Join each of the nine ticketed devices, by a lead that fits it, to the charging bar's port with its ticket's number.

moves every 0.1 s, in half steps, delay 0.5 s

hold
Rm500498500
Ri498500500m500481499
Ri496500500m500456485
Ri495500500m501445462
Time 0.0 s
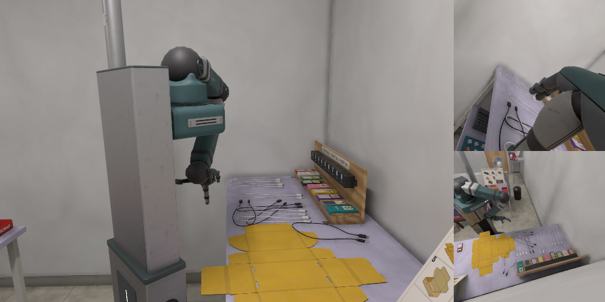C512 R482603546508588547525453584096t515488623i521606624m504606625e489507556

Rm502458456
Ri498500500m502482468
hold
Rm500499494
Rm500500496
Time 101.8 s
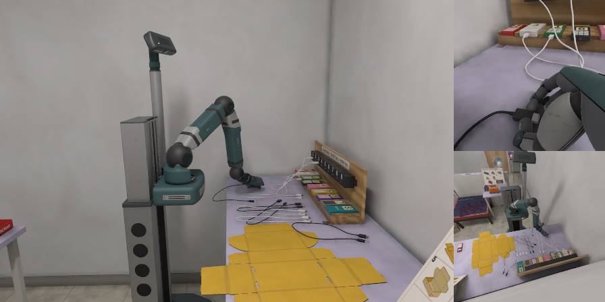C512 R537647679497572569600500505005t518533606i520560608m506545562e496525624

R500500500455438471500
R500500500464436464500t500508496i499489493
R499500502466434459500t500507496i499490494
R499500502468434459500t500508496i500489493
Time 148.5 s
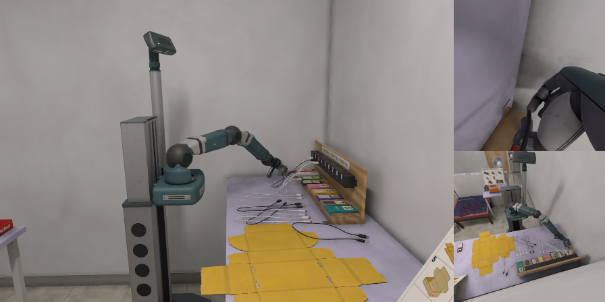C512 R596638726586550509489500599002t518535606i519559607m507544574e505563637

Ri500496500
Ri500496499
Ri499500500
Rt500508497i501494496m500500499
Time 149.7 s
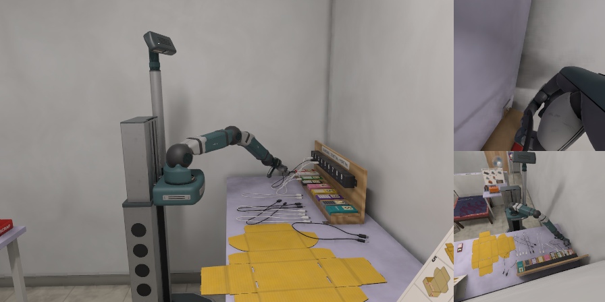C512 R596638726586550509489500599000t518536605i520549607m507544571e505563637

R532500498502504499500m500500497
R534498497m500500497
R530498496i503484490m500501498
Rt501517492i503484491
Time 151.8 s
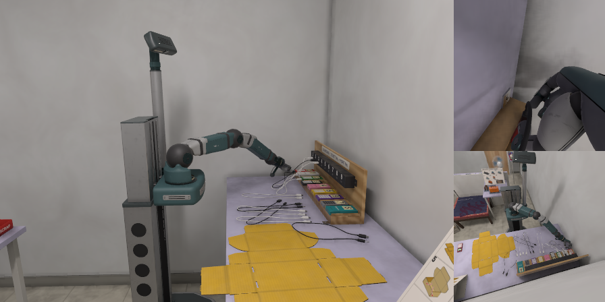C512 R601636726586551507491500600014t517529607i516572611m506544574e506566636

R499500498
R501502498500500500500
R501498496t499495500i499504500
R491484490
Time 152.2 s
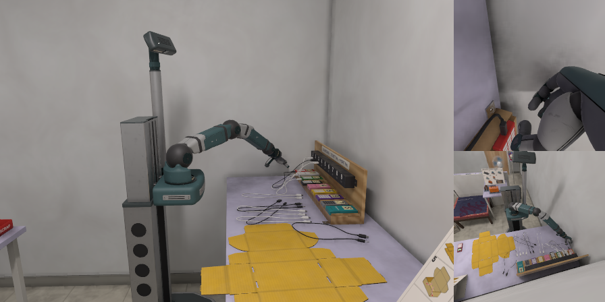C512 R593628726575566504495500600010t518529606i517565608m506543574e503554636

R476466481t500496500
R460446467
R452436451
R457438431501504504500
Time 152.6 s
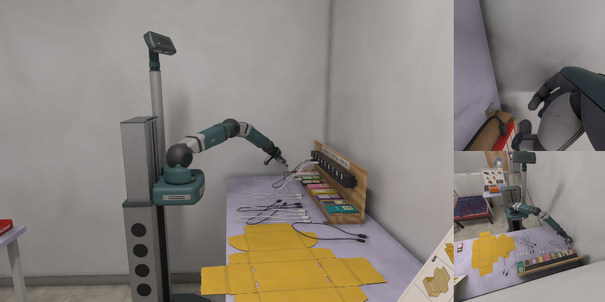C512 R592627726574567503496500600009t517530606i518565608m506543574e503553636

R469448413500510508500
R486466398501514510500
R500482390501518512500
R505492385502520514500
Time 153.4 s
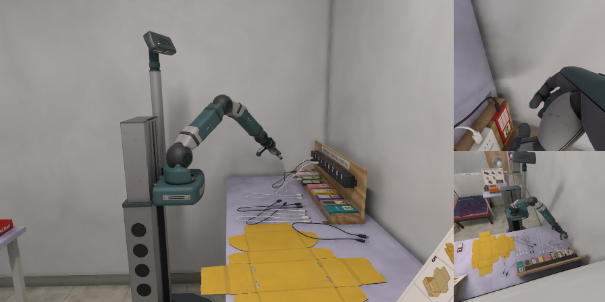C512 R580610705571570500502499600016t517525606i517569608m506543574e494522623

R488496383502524514500
R484496384504526514500
R479496383504526514500
R474496385504526514500
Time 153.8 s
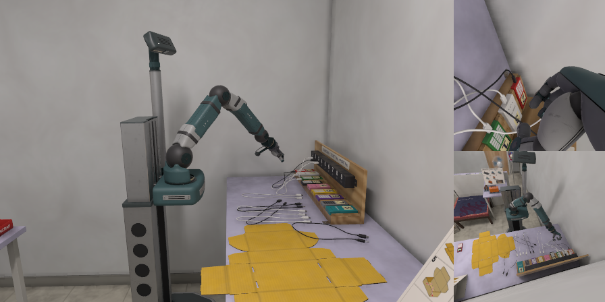C512 R579608680564577491517498598016t517525606i517569608m506543574e491511612

R470494388504526514500
R467494391504526514500
R463496398504526514500
R468498419503522510500
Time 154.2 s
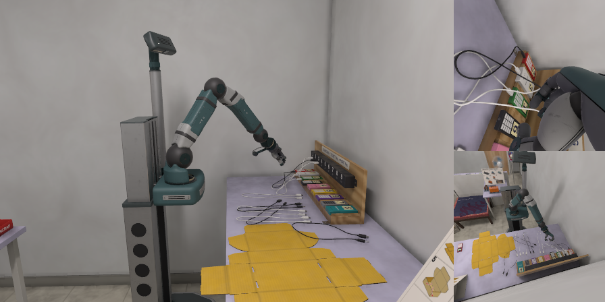C512 R575608656553583483535498594016t517525606i517569608m506543574e486503601

R478498442502516508500
R491498467
R498500486501504502500
R501500496
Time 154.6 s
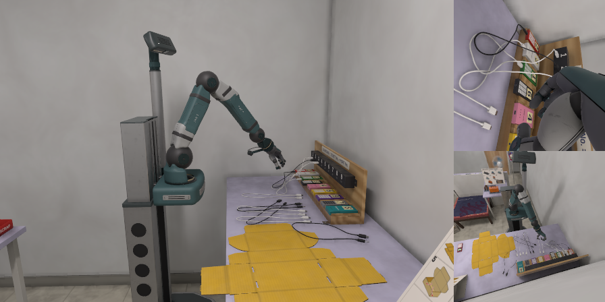C512 R567607633542588477552498586016t517525606i517569608m506543574e478497591

hold
hold
hold
R488488493
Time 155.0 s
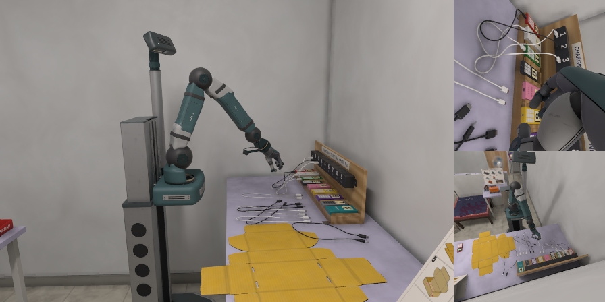C512 R561606621534591474561500579016t517525606i517569608m506543574e472494586

R472474487502502501500
R453456479503506505500
R442446476504508507500
R437442473506508507500
R437444473504508507500
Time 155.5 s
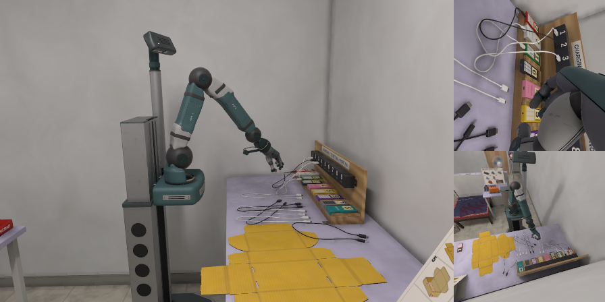C512 R562606620533591474562500579016t517525606i517569608m506543574e472494585

R451454478503506505500
R467468486503504503500
R485486491
R495496497
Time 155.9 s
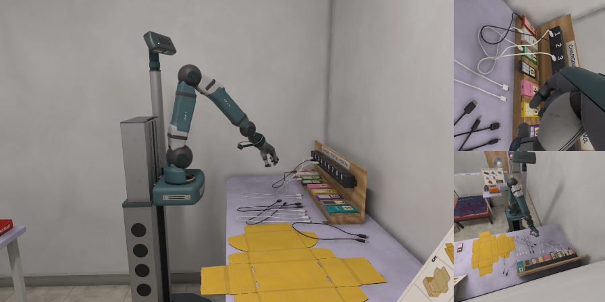C512 R552598617530592475564500576016t517525606i517569608m506543574e459491580

hold
hold
hold
B499500496
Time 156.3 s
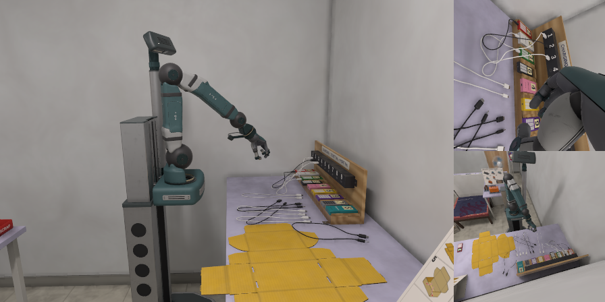C512 R541588612526594477568499573016t517525606i517569608m506543574e443490573

B497500488
B494500478
R499500498 B491500469
R499500498500502500500 B489500461
B487501453
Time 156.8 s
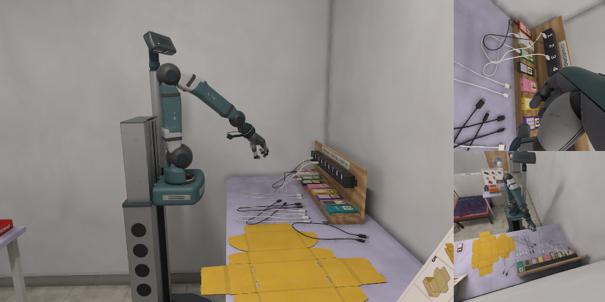C512 R541588612526594476568500573016t517525606i517569608m506543574e442490573

B485501446
B483501440
R499498498 B482501435
B481501429
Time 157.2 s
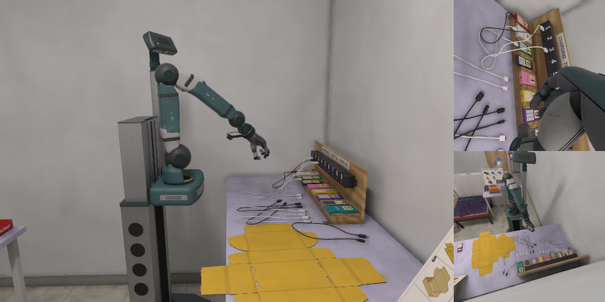C512 R540588606524594475572500569016t517525606i517569608m506543574e439490572

B479502424
B478502421
R500500500 B477502420
B478502420
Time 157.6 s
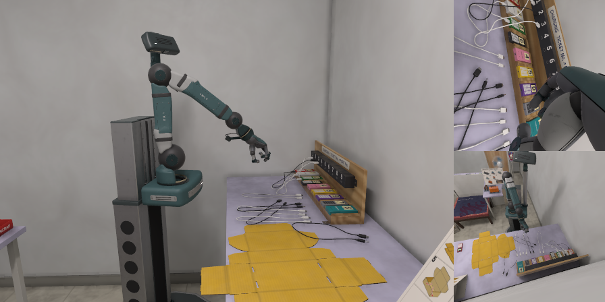C512 R538588589520594472583500556016t517525606i517569608m506543574e432490572

B477502418
B477502419
B478502420
B479502423
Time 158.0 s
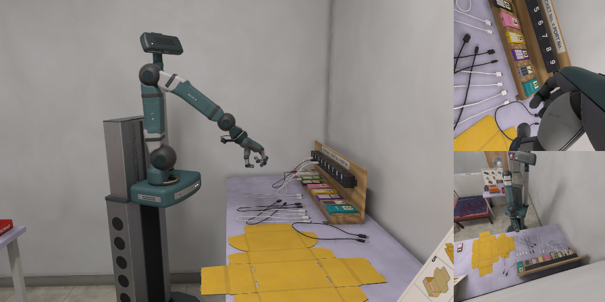C512 R529588565513594468593500536016t517525606i517569608m506543574e423490573

B480502427
B481502432
B482502437
B484501443
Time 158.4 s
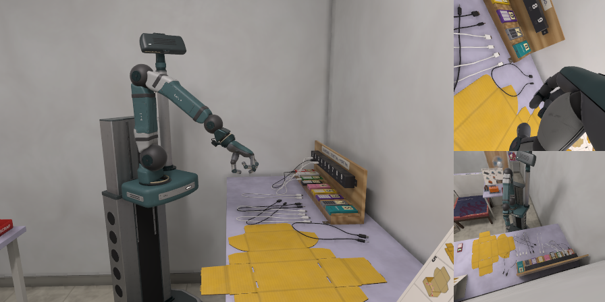C512 R514588543504594466599500512016t517525606i517569608m506543574e413490576

R500500500 B486501450
B488501456
B490501463
R500500500 B492501472
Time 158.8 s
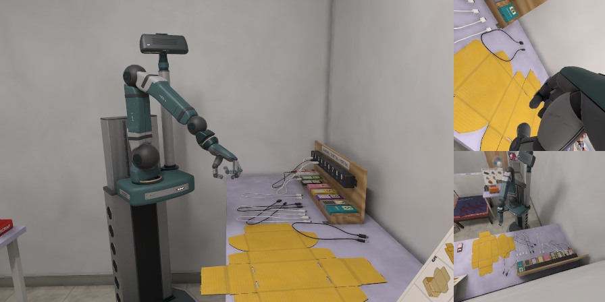C512 R496588527497594466599500490016t517525606i517569608m506543574e405490582

B495501481
B498501490
R502500500 B502501494
B510501490
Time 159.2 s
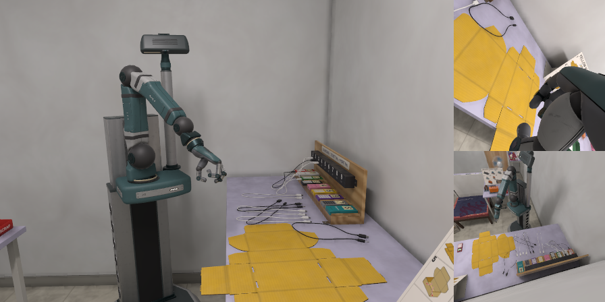C512 R481588518491594467597500474016t517525606i517569608m506543574e400490587

B521500480
R501502496 B532500466
B541499456
B549498449
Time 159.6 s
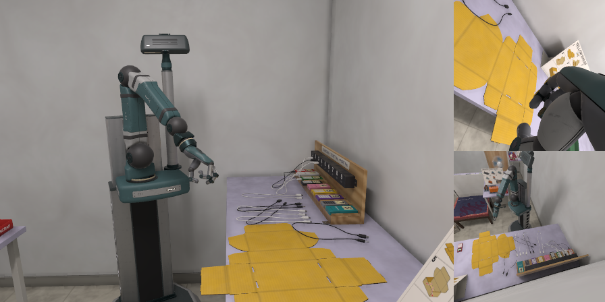C512 R475588516489594467595500469016t517525606i517569608m506543574e398490589

R500500498 B557497443
B562496439
B566496436
R498500500 B568495435
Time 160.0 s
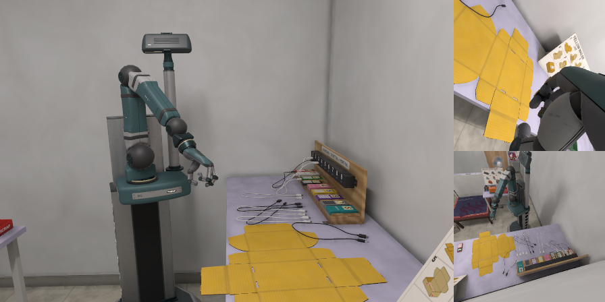C512 R475588505488594467594500465016t517525606i517569608m506543574e401490581

B567495436
B565495440
R498498502500500500500 B561496445
B556496451
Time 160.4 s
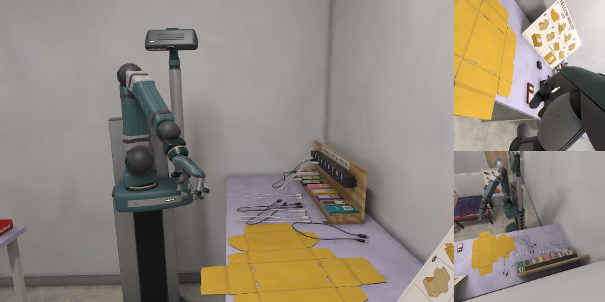C512 R469588472483594470587500451016t517525606i517569608m506543574e407490559

B548497457
B540497466
B530498476
R501498502 B519498486
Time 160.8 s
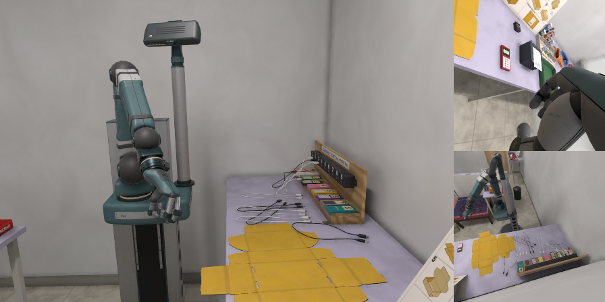C512 R453588433478594474576500435016t517525606i517569608m506543574e409490530

R503500503 B508498495
B502498502
B501498507
B503498512
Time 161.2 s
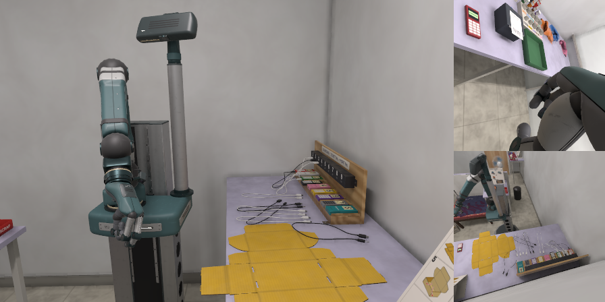C512 R438588407474594477567500425016t517525606i517569608m506543574e407490510

R499500498 B505499518
B507499526
B508499532
B510499537
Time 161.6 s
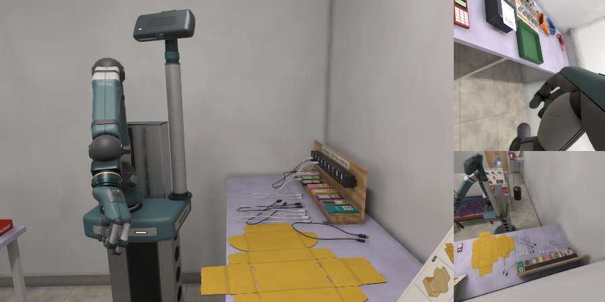C512 R435588402474594478565500424016t517525606i517569608m506543574e406490504

B511499542
B512499549
B514499555
R502500502 B515499560
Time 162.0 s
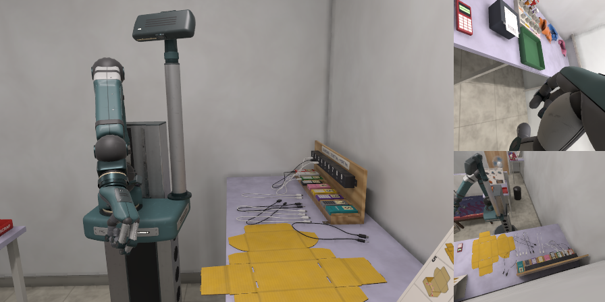C512 R440588401475594476569500427016t517525606i517569608m506543574e407490502

R502500500500498500500 B516500566
B517500571
B519500575
B520500580
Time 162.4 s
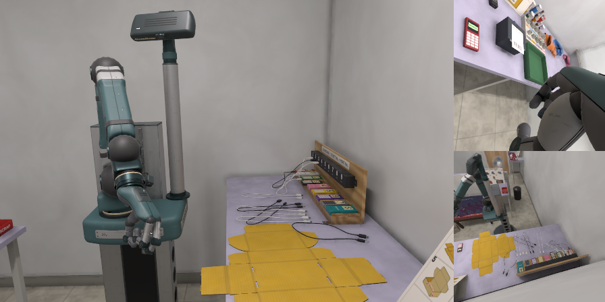C512 R453588401478594474577500436016t517525606i517569608m506543574e408490498

B521501585
B521501588
B522501590
R500500500 B523501592
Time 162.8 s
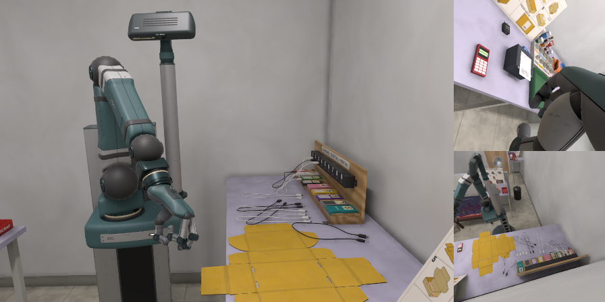C512 R471588403483594470587500450016t517525606i517569608m506543574e410490491

B523502595
B524502597
B524502597
B524502597
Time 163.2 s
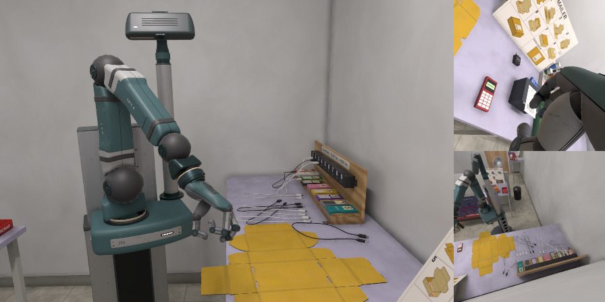C512 R494588411490594467595500470016t517525606i517569608m506543574e415490483

B524503598
B524503596
B524503594
B524503592
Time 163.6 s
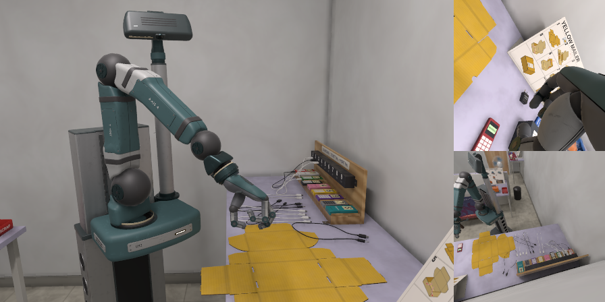C512 R516588425498594465600500495016t517525606i517569608m506543574e422490475

B524503591
B523503588
B522503584
B522503580
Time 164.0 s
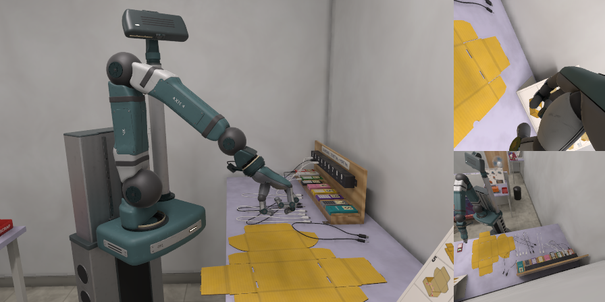C512 R536588446507594466598500521016t517525606i517569608m506543574e432490470

B521502577
B520502573
B519502570
B518502565
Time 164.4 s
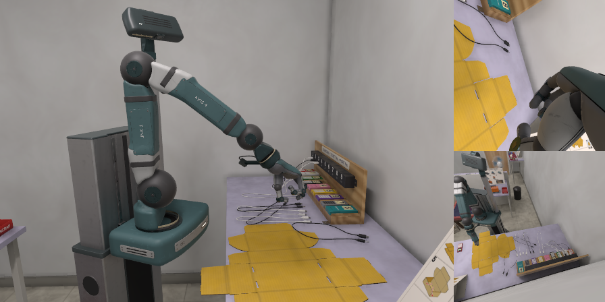C512 R549588471516594469589500546016t517525606i517569608m506543574e442490467

B516502560
B515502555
R500500500500500500500 B514502551
B513502545
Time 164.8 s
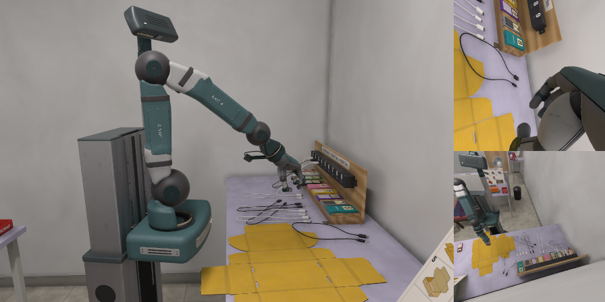C512 R555588495523594474576500565016t517525606i517569608m506543574e452490467

B511502540
B510502535
B508501530
R500500498 B507501525
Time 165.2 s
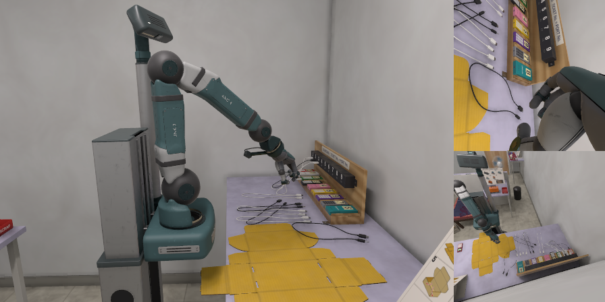C512 R555588515527594478563500578016t517525606i517569608m506543574e460490469

B505501520
B504501515
B502501509
hold
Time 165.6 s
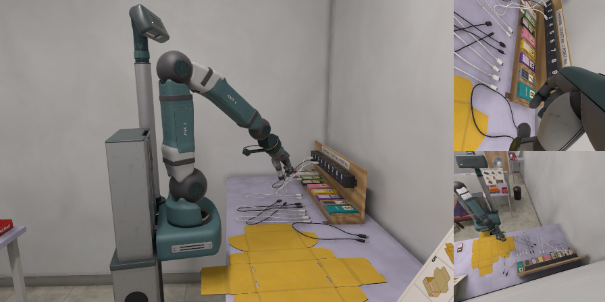C512 R554588529530594482552500585016t517525606i517569608m506543574e465490471

B500501502
B501501503
B501501505
B501501506
